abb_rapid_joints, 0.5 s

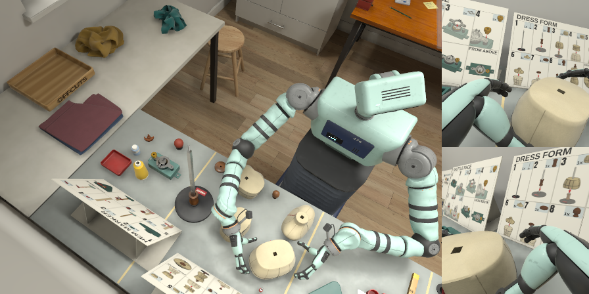R joints 61 28 -25 64 101 -67 30, 650 -45 86, -27 70 -67, 93 36 0, 81, tips 13 -21 97, 18 100 97, 3 102 97. L joints 40 47 -41 118 27 -61 133, 556 91 82, 33 -75 -57, -91 -41 0, 81, tips 12 18 99, 17 -98 98, 4 -99 100. Torso joints 174. Base. Camera 963 1 1263, -44 -30 -85, -61 79 3
T_ROB_R: MoveAbsJ [61.2,27.6,-24.9,63.7,101.5,-67.2,30.4], vmax, fine, tool0;
T_ROB_R: g_MoveTo 80.6;
T_ROB_R: Set_thumb [12.7,-21.4,97.3];
T_ROB_R: Set_index [17.9,100.2,96.7];
T_ROB_R: Set_middle [3.3,101.8,97.1];
T_ROB_L: MoveAbsJ [40.1,47.4,-41.1,118.1,27.4,-60.7,132.9], vmax, fine, tool0;
T_ROB_L: g_MoveTo 80.6;
T_ROB_L: Set_thumb [12.4,17.8,99.1];
T_ROB_L: Set_index [17.3,-98.3,98.2];
T_ROB_L: Set_middle [3.8,-98.7,99.7];
Set_torso [174.1];
Set_base [0.0,0.0,0.0];

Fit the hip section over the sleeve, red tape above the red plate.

T_ROB_R: MoveAbsJ [58.7,25.0,-25.9,63.4,98.4,-63.7,28.2], vmax, fine, tool0;
T_ROB_R: Set_thumb [12.6,-16.9,99.7];
T_ROB_R: Set_index [17.8,94.9,100.7];
T_ROB_R: Set_middle [3.3,96.5,100.6];
T_ROB_L: MoveAbsJ [39.9,42.5,-43.6,112.5,21.3,-58.4,133.5], vmax, fine, tool0;
T_ROB_L: g_MoveTo 80.5;
T_ROB_L: Set_thumb [12.5,12.5,101.1];
T_ROB_L: Set_index [17.3,-94.4,99.8];
T_ROB_L: Set_middle [3.8,-95.7,101.0];
